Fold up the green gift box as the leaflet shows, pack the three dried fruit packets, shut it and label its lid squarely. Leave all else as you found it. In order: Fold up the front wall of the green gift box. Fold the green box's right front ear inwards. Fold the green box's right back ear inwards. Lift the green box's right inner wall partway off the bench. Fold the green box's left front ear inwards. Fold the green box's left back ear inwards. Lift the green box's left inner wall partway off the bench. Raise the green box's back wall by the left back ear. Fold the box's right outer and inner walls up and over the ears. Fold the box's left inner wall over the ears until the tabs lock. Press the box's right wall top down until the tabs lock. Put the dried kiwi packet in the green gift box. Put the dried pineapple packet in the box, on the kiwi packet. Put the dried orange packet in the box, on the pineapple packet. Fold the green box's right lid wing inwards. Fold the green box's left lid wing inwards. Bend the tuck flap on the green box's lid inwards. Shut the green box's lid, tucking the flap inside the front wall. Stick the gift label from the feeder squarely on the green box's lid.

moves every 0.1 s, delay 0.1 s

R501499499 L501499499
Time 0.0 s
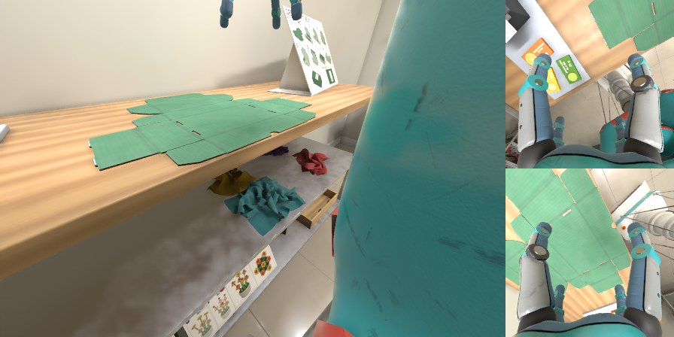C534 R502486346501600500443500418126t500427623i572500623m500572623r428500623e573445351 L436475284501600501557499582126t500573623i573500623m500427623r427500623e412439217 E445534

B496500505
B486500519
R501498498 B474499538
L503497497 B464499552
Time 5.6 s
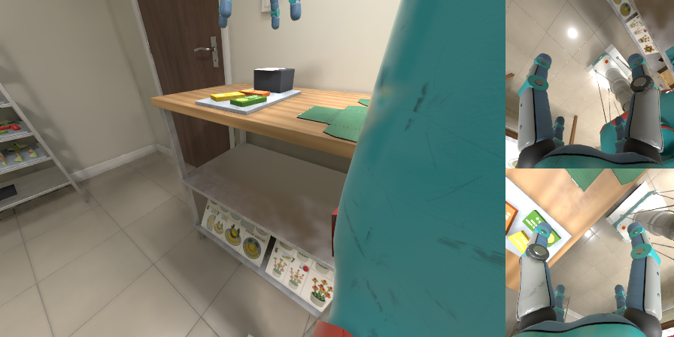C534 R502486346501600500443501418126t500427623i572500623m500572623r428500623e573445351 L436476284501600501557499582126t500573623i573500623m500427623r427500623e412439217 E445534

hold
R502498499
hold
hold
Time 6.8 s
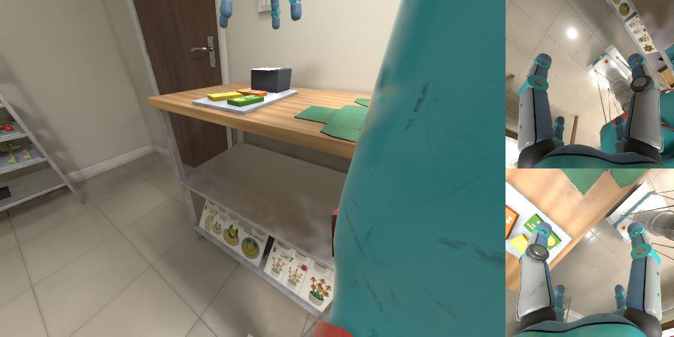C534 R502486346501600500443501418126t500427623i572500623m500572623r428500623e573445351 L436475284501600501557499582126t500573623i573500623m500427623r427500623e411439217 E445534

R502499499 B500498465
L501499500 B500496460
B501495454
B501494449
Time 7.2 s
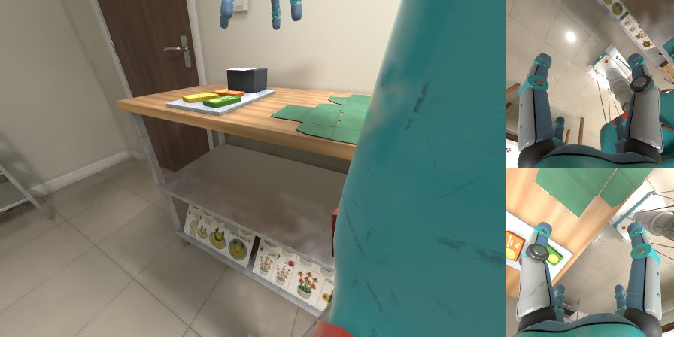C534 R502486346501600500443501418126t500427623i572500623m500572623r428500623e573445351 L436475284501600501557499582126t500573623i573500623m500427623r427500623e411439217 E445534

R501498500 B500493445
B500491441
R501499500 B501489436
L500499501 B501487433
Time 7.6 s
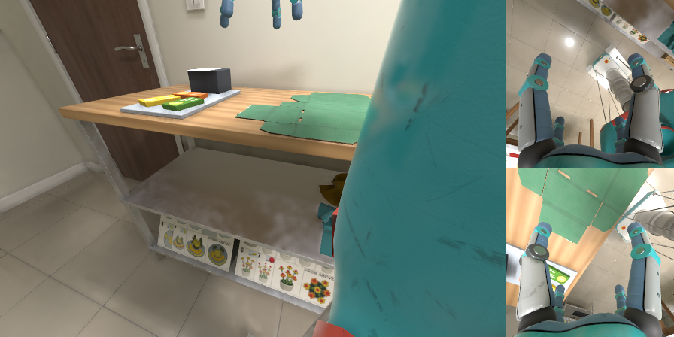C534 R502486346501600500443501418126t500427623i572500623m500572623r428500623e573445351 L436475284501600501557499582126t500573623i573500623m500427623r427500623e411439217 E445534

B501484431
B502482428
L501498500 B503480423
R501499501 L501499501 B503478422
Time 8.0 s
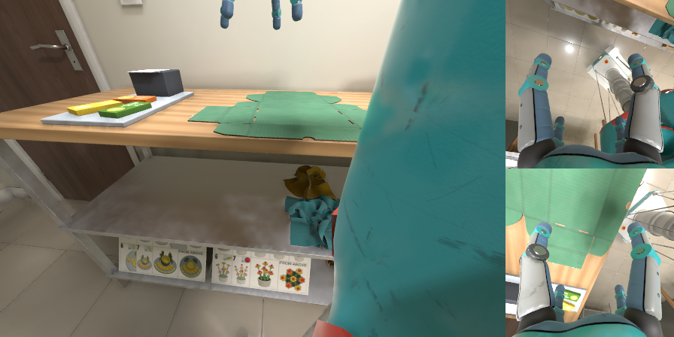C534 R502486346501600500443501418126t500427623i572500623m500572623r428500623e573445351 L436475284501600501557499582126t500573623i573500623m500427623r427500623e411439218 E445534

B504475424
B504472424
B505470430
B504467432
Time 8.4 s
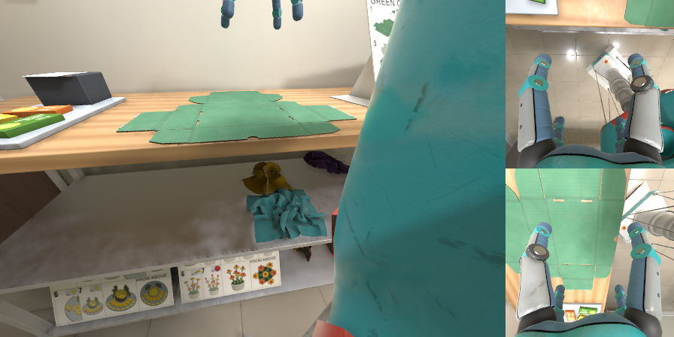C534 R503486346501600500443500418126t500427623i572500623m500572623r428500623e573445351 L436475284501600500557499582126t500573623i573500623m500427623r427500623e412439217 E445534

B503465432
B503462438
B503459436
B502457439
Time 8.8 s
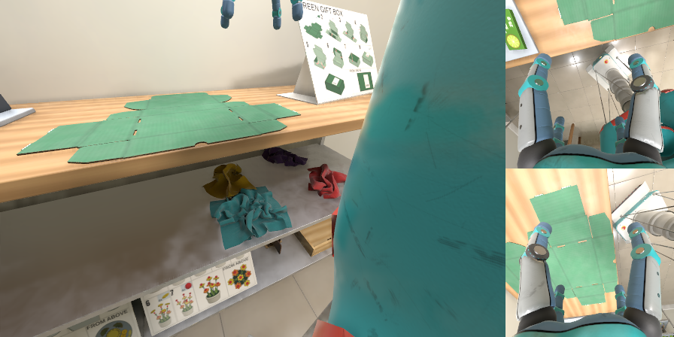C534 R503486346501600500443500418126t500427623i572500623m500572623r428500623e570445353 L436475284501600501557499582126t500573623i573500623m500427623r427500623e412439214 E445534

B502454443
B502451447
L500499500 B501449450
B501447453
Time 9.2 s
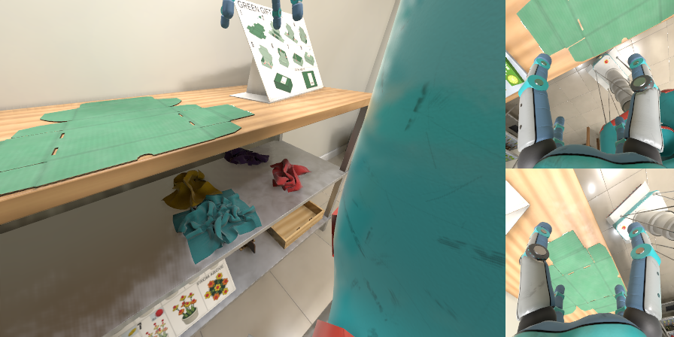C534 R503486346501600500443500418126t500427623i572500623m500572623r428500623e574445351 L436475284501600500557499582126t500573623i573500623m500427623r427500623e412439217 E445534

B500444459
B499442463
R500499500 B499440467
B499438472
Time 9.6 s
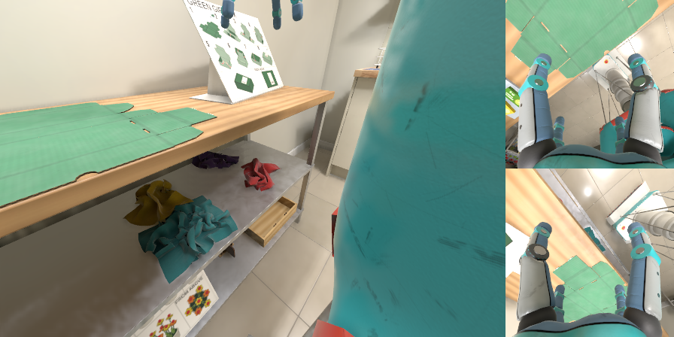C534 R502486346500600500443500418126t500427623i572500623m500572623r428500623e573445351 L436475284501600501557499582126t500573623i573500623m500427623r427500623e412439218 E445534

B498436477
B498435482
R500498499 B498433489
B497432496
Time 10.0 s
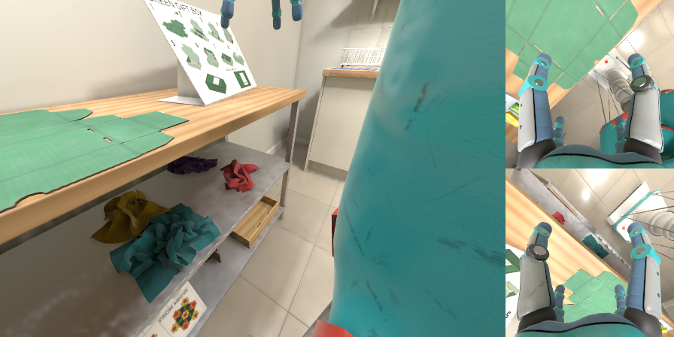C534 R502486346500600500443500418126t500427623i572500623m500572623r428500623e573445351 L436475284501600500557499582126t500573623i573500623m500427623r427500623e412439218 E445534

B496431496
B495433479
B497433468
R503499501
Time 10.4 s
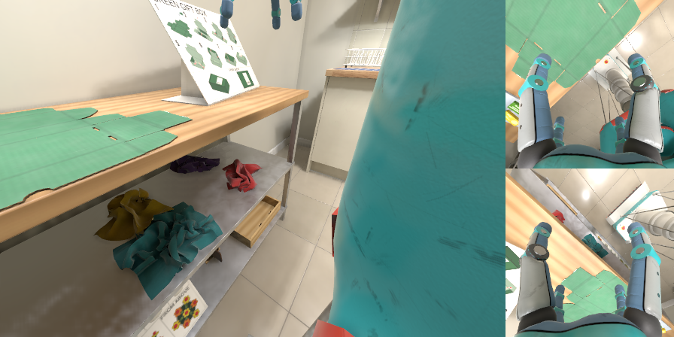C534 R502486346501600500443501418126t500427623i572500623m500572623r428500623e573445351 L436475284501600501557499582126t500573623i573500623m500427623r427500623e411439218 E445534

hold
hold
R498498498 L498499497
hold
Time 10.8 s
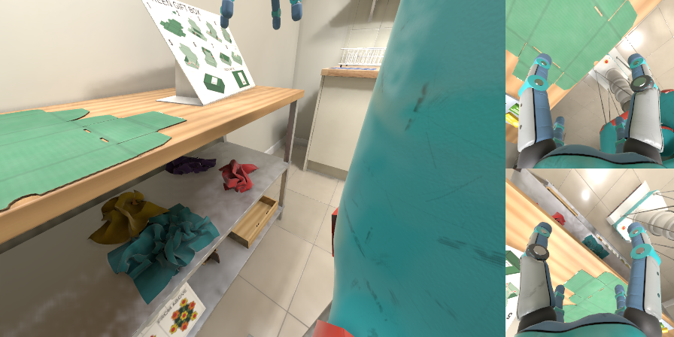C534 R502486346501600500443501418126t500427623i572500623m500572623r428500623e574445351 L436475284501600501557499582126t500573623i573500623m500427623r427500623e412439218 E445534

R504499501 L504498501
R503499500
hold
hold
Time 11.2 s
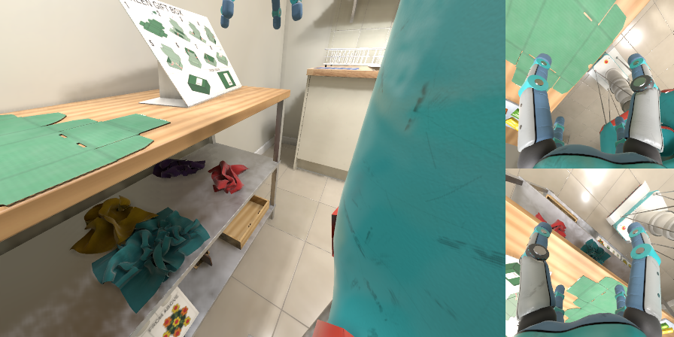C534 R502486347500600500443500418126t500427623i572500623m500572623r428500623e573445351 L436475284501600500557499582126t500573623i573500623m500427623r427500623e411439217 E445534

R498498498
R503496498 L503496499 B500502479
R513490501500503500500e512493495 L508491506500503500500e506492505
R519484503500504501500e517485493 L513483510500504501500e510483508
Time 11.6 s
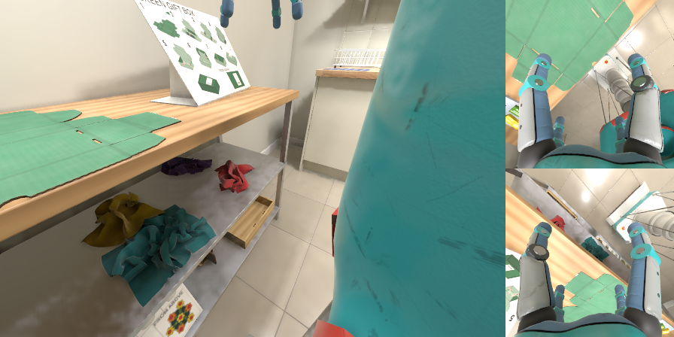C534 R504485347501600500442501419126t500427623i572500623m500572623r428500623e575445350 L438475285501600500559499581126t500573623i573500623m500427623r427500623e413439219 E445534

R501477498500500500500e501485501 L499475499501500501500e502478499
R487471496500497500500e485490509 L491473491500497500500e497478493
R489474499e485490509 L494474494e497478494
R497478501500499500500e491487505 L500477498500499500500e499478496
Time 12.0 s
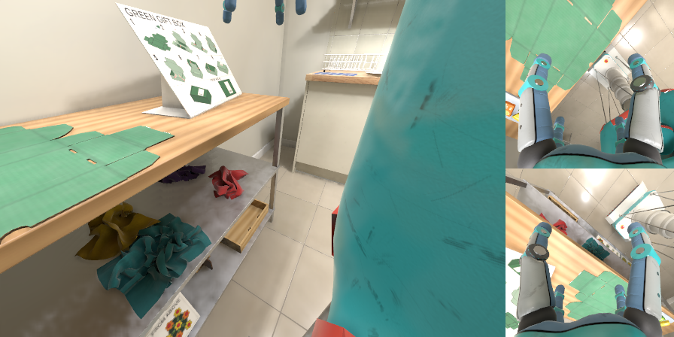C534 R503484346500600500443500418126t500427623i572500623m500572623r428500623e573449352 L436474284500600500558500582126t500573623i573500623m500427623r427500623e413439217 E445534

R499478499e495486503 L501478497e500479497
R498479498e496487503 L499479497e500481498
R500480500e497487503 L500480500e501481499
R501481501e498487502 L501481501e501481500
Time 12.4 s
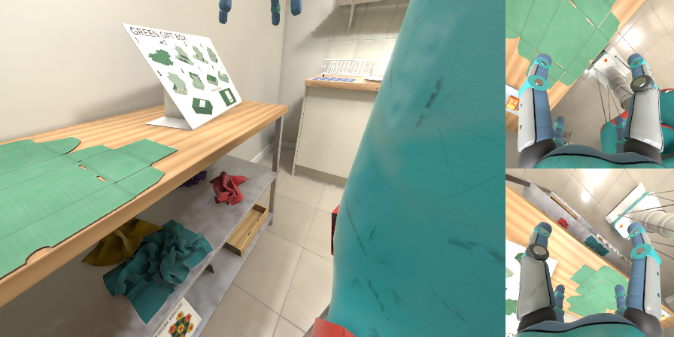C534 R502484347500600500443500418126t500427623i572500623m500572623r428500623e571452353 L436474284500600501557499582126t500573623i573500623m500427623r427500623e413439217 E445534

R501486499e499488502 L501486499e499484500
R501493499e499496502 L501493499e499492500
R501498499
hold
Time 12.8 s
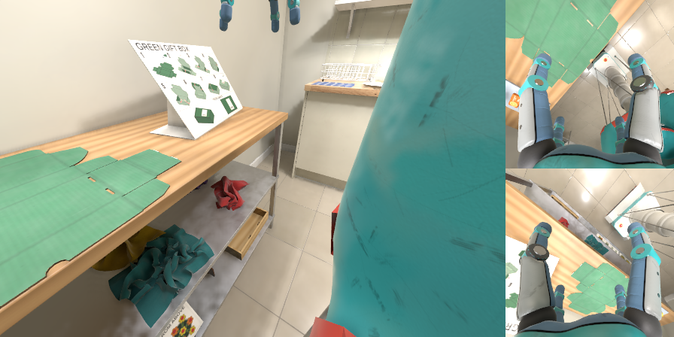C534 R502487347500600500443500418126t500427623i572500623m500572623r428500623e570455354 L436476284500600501557499582126t500573623i573500623m500427623r427500623e413440217 E445534

hold
R502497499
L502498499
R498500500
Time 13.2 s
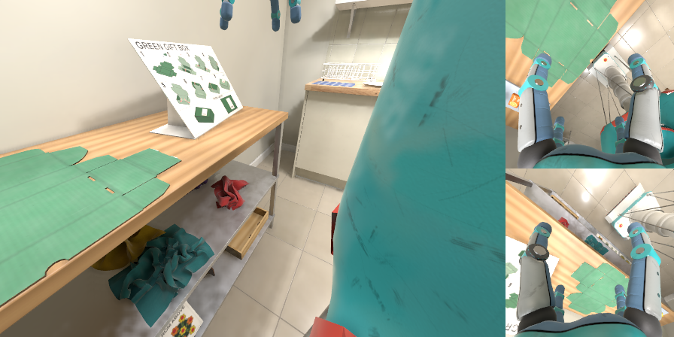C534 R502486347500600500443500418126t500427623i572500623m500572623r428500623e571455354 L436476284500600501557499582126t500573623i573500623m500427623r427500623e413440217 E445534

R490503502499501501500
R480506503498502503500
R469510504497503505500e478509507
R459515504497504505500e470511508
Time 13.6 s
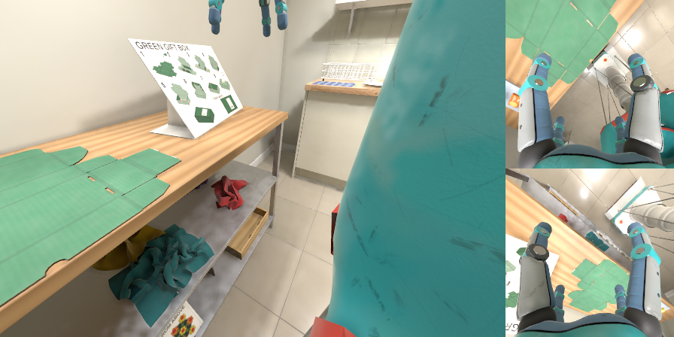C534 R493490348496600497441496419126t500427623i572500623m500572623r428500623e564458356 L436476284500600501557499582126t500573623i573500623m500427623r427500623e413440217 E445534

R450519503497504505500e461514508
R443522500498504505500e454515506
R439524496499504505500e452515503
R438526492501504505500e449514499
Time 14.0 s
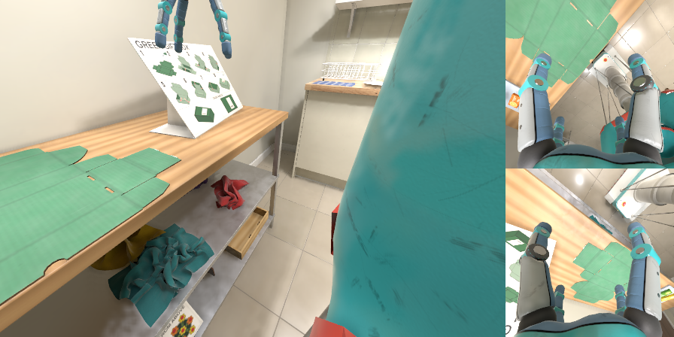C534 R469499348489599494437489423126t500427623i572500623m500572623r428500623e544464359 L436476284500600501557499582126t500573623i573500623m500427623r427500623e413440217 E445534

R438527488503503504500e447509495
R441527485505502503500e447507490
R446524483506501503500e451505487
R453521483507501503500e456504485
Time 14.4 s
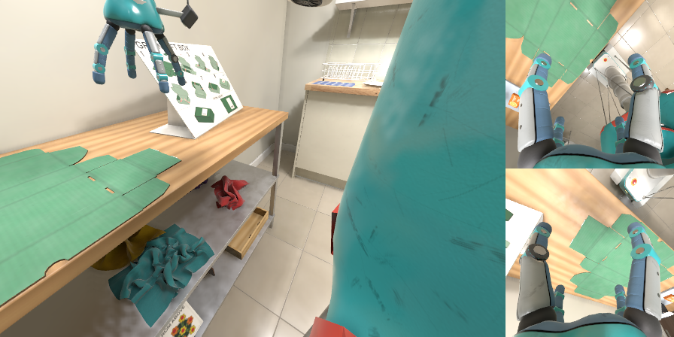C534 R443512343485599500435491425126t500427623i572500623m500572623r428500623e522468355 L436476284500600501557499582126t500573623i573500623m500427623r427500623e413440217 E445534

R461517485507500503500e463500485
R470512487506499502500e473500487
R480507490505500502500e481500490
R489503494503500502500
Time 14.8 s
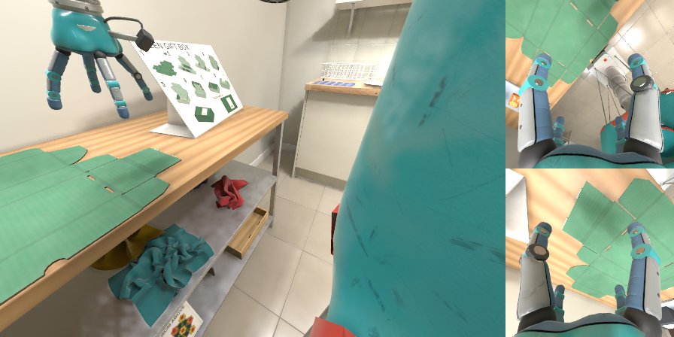C534 R429518337483598509435496424126t500427623i572500623m500572623r428500623e509468349 L436476284500600501557499582126t500573623i573500623m500427623r427500623e413440217 E445534

R497500498
hold
hold
hold
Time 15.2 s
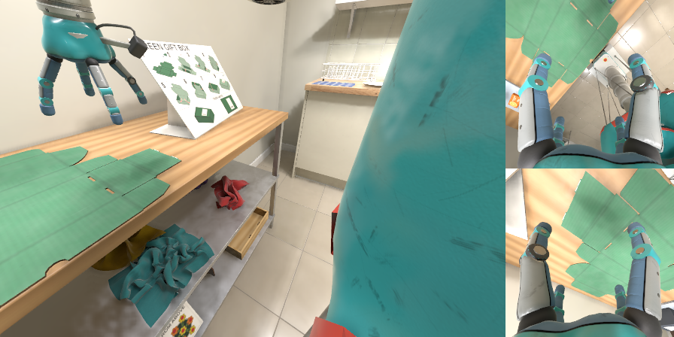C534 R428519337482598510435496424126t500427623i572500623m500572623r428500623e508468349 L436476284500600501557499582126t500573623i573500623m500427623r427500623e413440217 E445534

hold
hold
R501498499
R502497499
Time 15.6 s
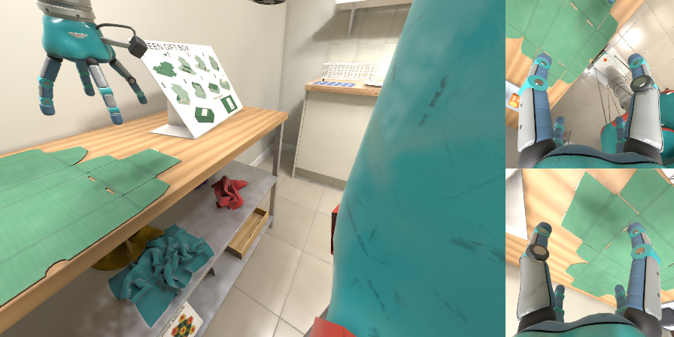C534 R428519337482598510435496424126t500427623i572500623m500572623r428500623e508468349 L436476284500600501557499582126t500573623i573500623m500427623r427500623e413440217 E445534

hold
hold
hold
L501499500500500499500
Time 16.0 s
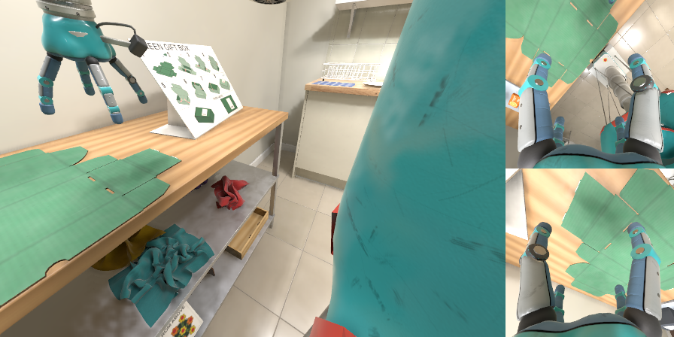C534 R428519337482598510435496424126t500427623i572500623m500572623r428500623e508468349 L436476284500600501557499582126t500573623i573500623m500427623r427500623e413440217 E445534

L503499500500500498500
L506500501501500496500
L509501503503500494500e498500498
L513501504504501491500e497499495
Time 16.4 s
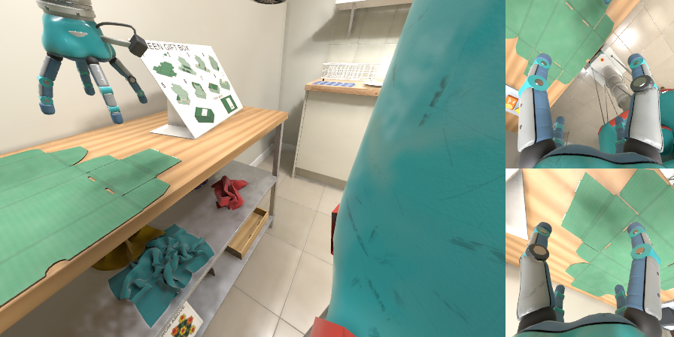C534 R428519337482598510435496424126t500427623i572500623m500572623r428500623e508468349 L438477285506600502557494582126t500573623i573500623m500427623r427500623e413441216 E445534

L516500505505500488500e496501496
L519499506506499485500e494504495
L522497507506499482500e494504494
L525494508507498479500e493504493
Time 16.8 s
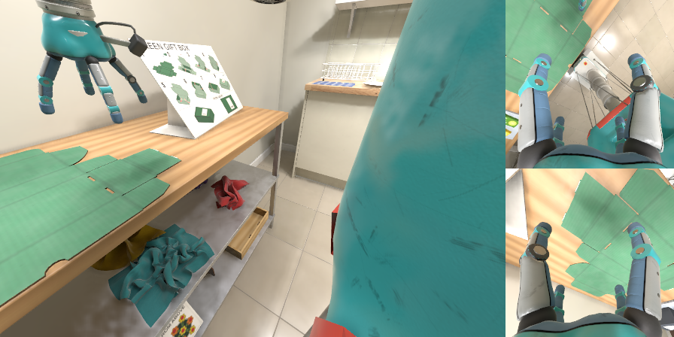C534 R428518337482598510435496424126t500427623i572500623m500572623r428500623e508468349 L447476288528595510554475581126t500573623i573500623m500427623r427500623e411441215 E445534

L526490509508496476500e492504493
L526486511508494474500e491505490
L524481513508492472500e491506490
L521476514508489471500e490507490
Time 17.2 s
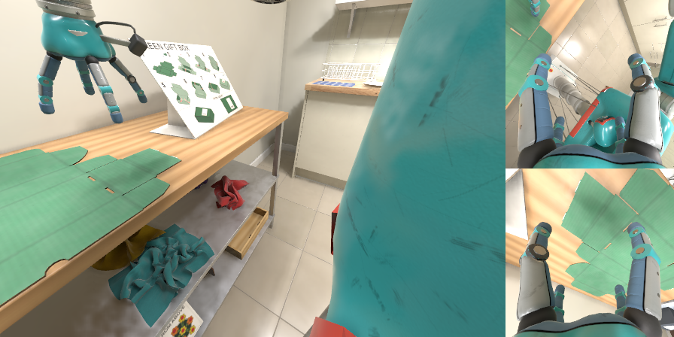C534 R428518337482598510435496424126t500427623i572500623m500572623r428500623e508468349 L459470293560576524531449580126t500573623i573500623m500427623r427500623e408443211 E445534

L515471516508486469500e489508488
L507466519507483468500e490507488
L498465521505481467500e490509488
L488465523504478466500e490508487
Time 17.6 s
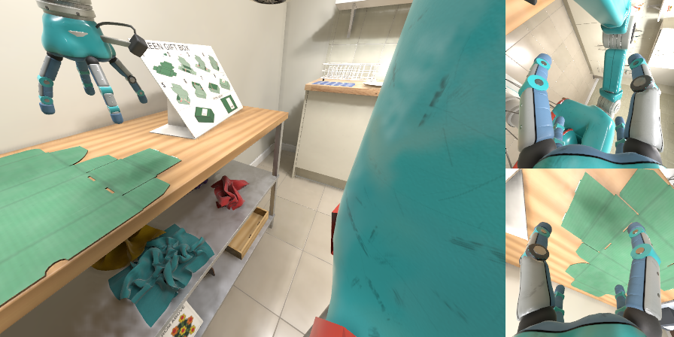C534 R428518337482598510435496424126t500427623i572500623m500572623r428500623e508468349 L462456302579538548483438577126t500573623i573500623m500427623r427500623e403446206 E445534

L475468524502475466500e490508486
L463474523499472467500e490509487
L453482522496470467500e490509486
L443492520493468468500e491507485
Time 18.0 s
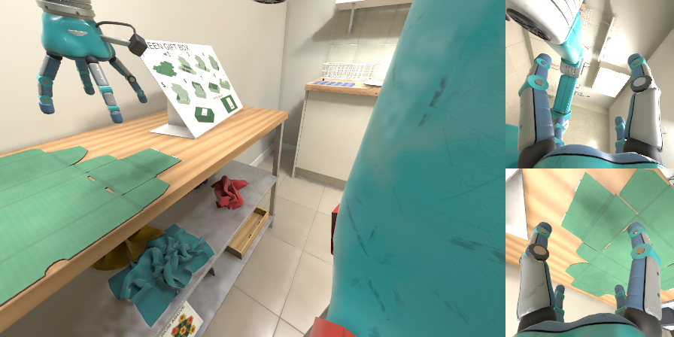C534 R428518337482598510435496424126t500427623i572500623m500572623r428500623e508468349 L446444313562502578428463558126t500573623i573500623m500427623r427500623e399449200 E445534

L436505515490467469500e491509484
L432519509487467470500
L432532501484467472500e492509484
L434544492481467473500e493507485
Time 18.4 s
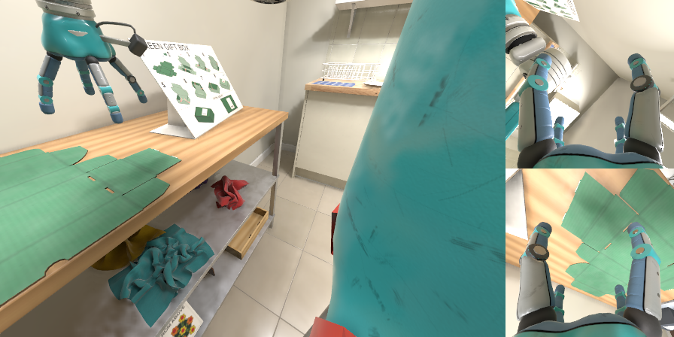C534 R428518337482598510435496424126t500427623i572500623m500572623r428500623e508468349 L415452319517502599402510517126t500573623i573500623m500427623r427500623e396452194 E445534

L440553483478469475500e494506486
L447558474476471477500e494508486
L455561465474473479500e495506487
L463560458474475481500e495506485
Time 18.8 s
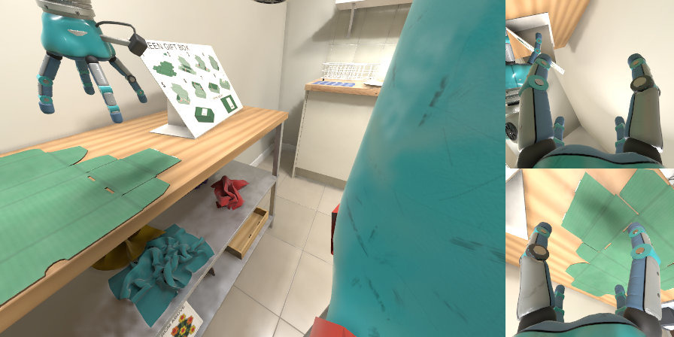C534 R428518337482598510435496424126t500427623i572500623m500572623r428500623e508468349 L390479308480538590416540465126t500573623i573500623m500427623r427500623e393455187 E445534

L472556453474478483500e496505487
L479550450474480485500e497503489
L485544448474483487500e497504487
L491536449476486488500e497505487
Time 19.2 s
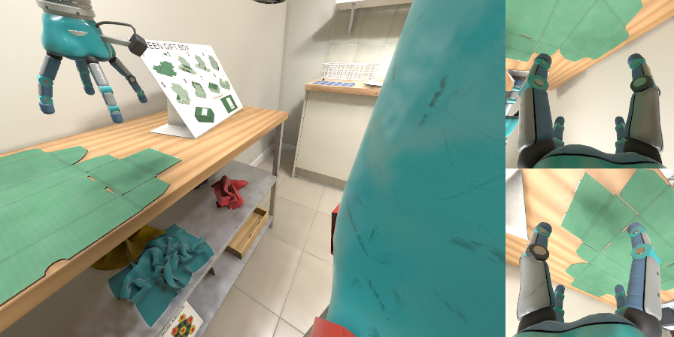C534 R428518337482598510435496424126t500427623i572500623m500572623r428500623e508468349 L380503286470574560441536427126t500573623i573500623m500427623r427500623e391458181 E445534

L494530451478488490500e498503490
L496523454480490491500e498503489
L498517458482492492500
L501512464485494493500
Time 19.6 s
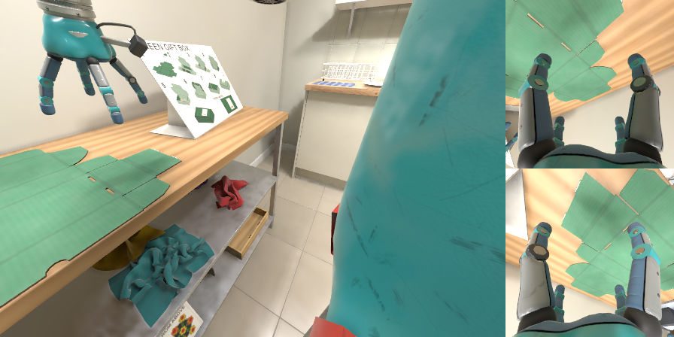C534 R428519337482598510435496424126t500427623i572500623m500572623r428500623e508468349 L378515265475592530458518411126t500573623i573500623m500427623r427500623e390460176 E445534

L502510469487495494500
L502506475489496495500
L502503481492498496500e500503496
L501501486495499498500e499505497
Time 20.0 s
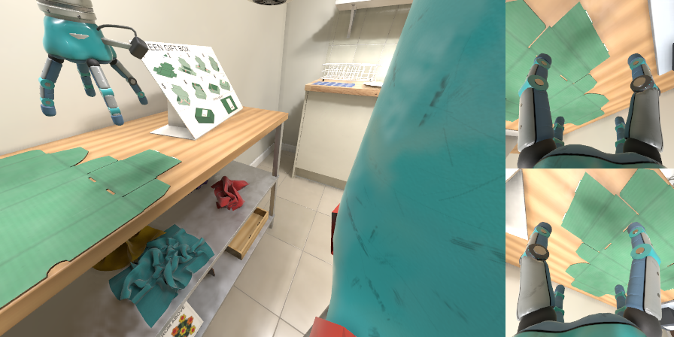C534 R428519337482598510435496424126t500427623i572500623m500572623r428500623e508468349 L378519254481597515464507407126t500573623i573500623m500427623r427500623e390459174 E445534

L501500492497499499500
R500497499501500500500
hold
hold
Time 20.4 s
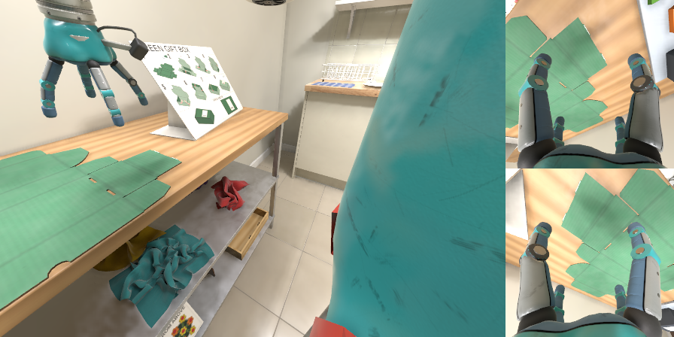C534 R428520337482598511435497424126t500427623i572500623m500572623r428500623e508468349 L378520251482598511465504407126t500573623i573500623m500427623r427500623e390461173 E445534

hold
hold
hold
L501497499
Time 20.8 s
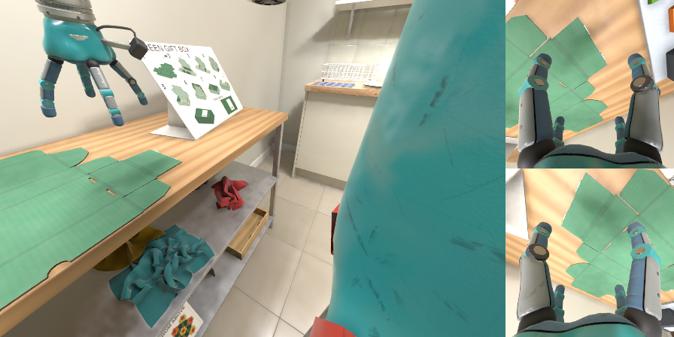C534 R428520337482598511435497424126t500427623i572500623m500572623r428500623e508468349 L378520251482598511465504407126t500573623i573500623m500427623r427500623e390461173 E445534

L502497499
hold
hold
hold
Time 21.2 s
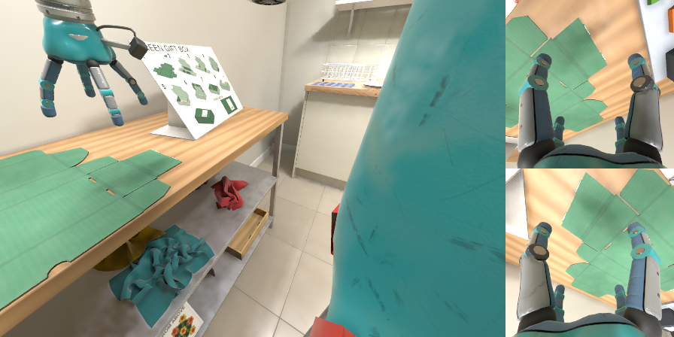C534 R428520337482598511435497424126t500427623i572500623m500572623r428500623e508468349 L379520251482598511465504407126t500573623i573500623m500427623r427500623e390461173 E445534

E507500
E528499
E558498
E592497
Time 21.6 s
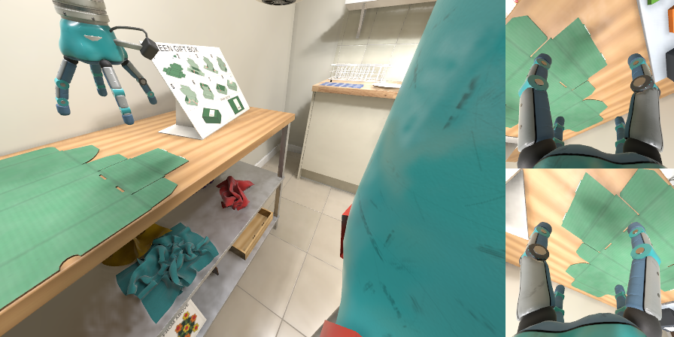C534 R439520344483598512428497431126t500427623i572500623m500572623r428500623e520468347 L381520263483598513455504411126t500573623i573500623m500427623r427500623e385461184 E451533

E620497
E639496
E646496
E641496
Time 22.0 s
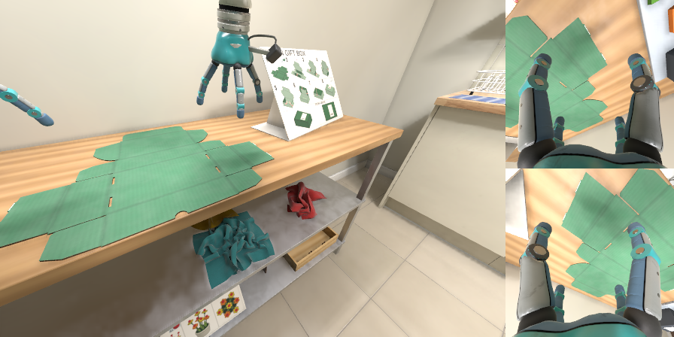C533 R510520358493598519402497480126t500427623i572500623m500572623r428500623e580469319 L418520321492598520415504448126t500573623i573500623m500427623r427500623e379461252 E483533

E624497
L500498499 E597498
E562498
hold
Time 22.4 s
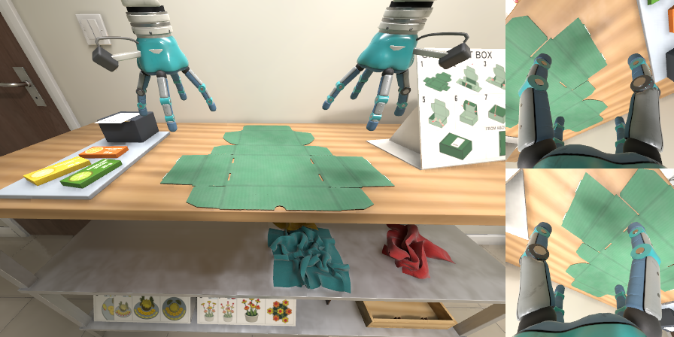C532 R567520340502598521403497526126t500427623i572500623m500572623r428500623e612469273 L469520348502598521400504492126t500573623i573500623m500427623r427500623e403461304 E509532

hold
hold
hold
hold
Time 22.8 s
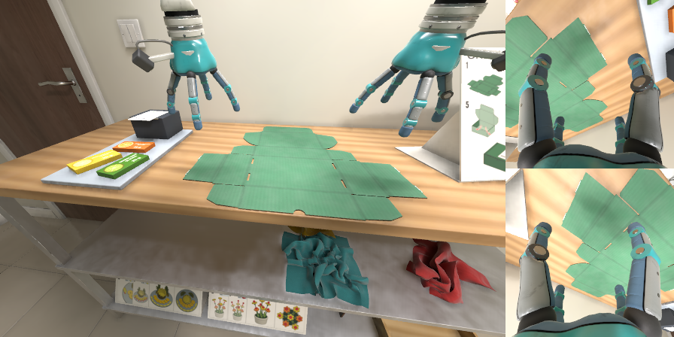C532 R572520337503598521405497530126t500427623i572500623m500572623r428500623e614469268 L474520349503598521400504496126t500573623i573500623m500427623r427500623e406461309 E512532

hold
R505508517505497499500 L501510517502502501500
R509518535509495498500 L501521536504505501500
R511524543511494497500 L502526544505506501500
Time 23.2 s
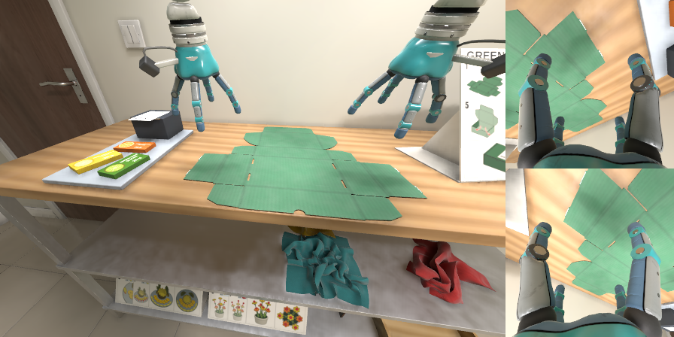C532 R574524345503596527404496526126t500427623i572500623m500572623r428500623e612472270 L474525357503597523400503500126t500573623i573500623m500427623r427500623e409465310 E512532

R511523543512494496500 L501525543505506501500
R511522541512495496500 L501524541505506501500
R511520539511495496500 L502524541506506501500
R509519535510495496500 L502521537505505501500
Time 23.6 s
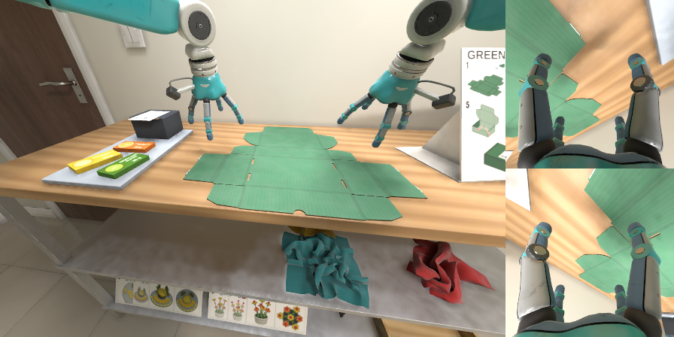C532 R579535363506590542402498517126t500427623i572500623m500572623r428500623e603479274 L475537376504595530400502509126t500573623i573500623m500427623r427500623e420474312 E512532

R507517528508496497500 L501519529504504501500
R504518515505498498500 L501519517504503501500
R502520505503499499500 L500522506
R500518500 L500519500
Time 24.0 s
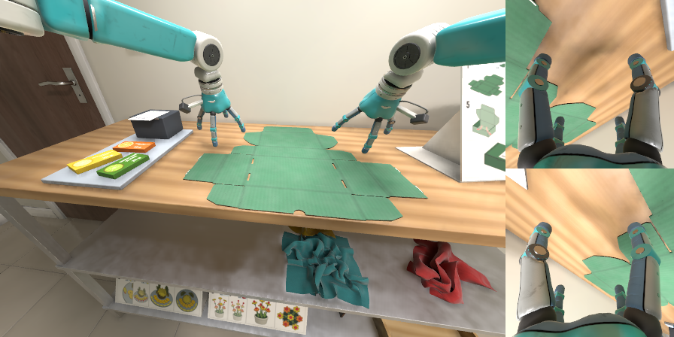C532 R581544371506587549401500513126t500427623i572500623m500572623r428500623e597485276 L476546385504594533401500513126t500573623i573500623m500427623r427500623e428481312 E512532

R500512500 L500512499
R500505499 L500505499
hold
R500502500
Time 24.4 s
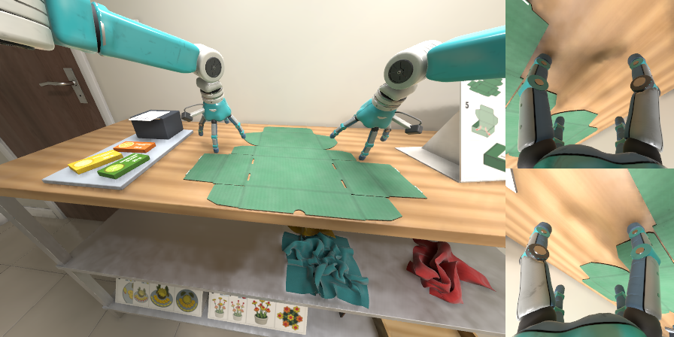C532 R581547372506587549401500513126t500427623i572500624m500572623r428500623e596487277 L476549385504594533401500513126t500573623i572500623m500427623r427500623e429483312 E512532

R500502500
R499502499 L500503499
R496501496 L499501496e495496501
R491500492i502500499 L498499491
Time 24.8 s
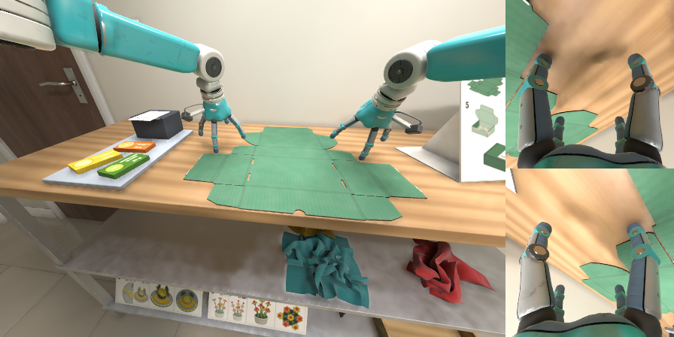C532 R581547371506587549401500513126t500427623i571500624m500572623r428500623e596487277 L476549385504594533401500513126t500573623i572500623m500427623r427500623e429483312 E512532

R486500488e510497496 L493499487
R483500484i504500499 L487499484i503500499
R482500484i505500498 L484500485
R483500485i505500498 L484500487i503500499
